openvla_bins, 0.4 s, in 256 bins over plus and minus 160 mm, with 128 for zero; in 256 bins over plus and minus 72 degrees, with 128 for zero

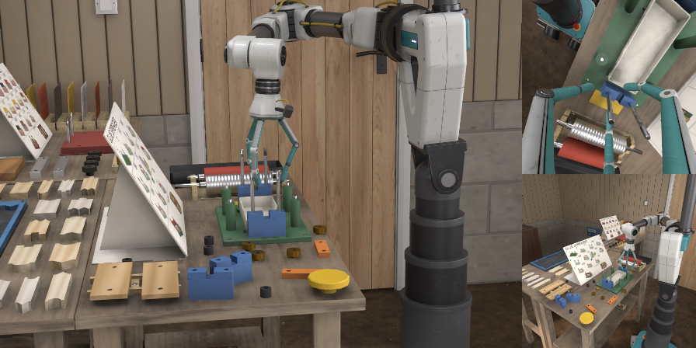R 10 7 2083, -3 98 22, -99 0 -11, 66, tips 0 -40 199, 34 20 199, -34 20 199. Base. Camera 588, -2 -97 -24

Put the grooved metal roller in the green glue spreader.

116 72 128 128 146 132 128 128 124 128 131 130 128 125 130 128 128 128 128
